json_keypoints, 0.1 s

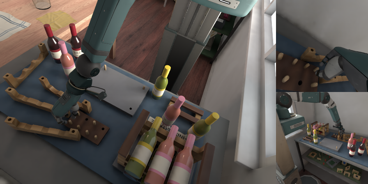R 708 -193 861, 4 -1 -100, 95 -31 4, 8, tips 15 31 124, 15 64 125, 6 43 74. Base. Camera 839 97 1427, -56 -19 -81, -49 86 13
{"arm": {"points": [703.5, -191.6, 981.1, 694.7, -189.0, 860.7, 721.1, -197.4, 861.7], "thumb": [14.8, 30.9, 124.0], "index": [15.3, 64.0, 125.4], "middle": [6.2, 43.2, 73.8]}, "base": [0.0, 0.0, 0.000]}

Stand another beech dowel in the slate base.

{"arm": {"points": [703.5, -191.6, 970.0, 694.7, -189.0, 849.5, 721.1, -197.4, 850.6], "thumb": [14.7, 31.0, 124.0], "index": [15.6, 64.5, 125.9], "middle": [6.2, 43.2, 73.9]}}
